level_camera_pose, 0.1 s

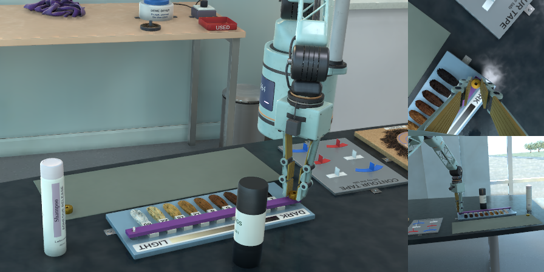R 277 780 1528, 0 100 0, 82 0 -58, 26. Camera 839, 2 39 92, 100 -5 0
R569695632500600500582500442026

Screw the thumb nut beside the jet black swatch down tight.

R569695632500600500556500417018
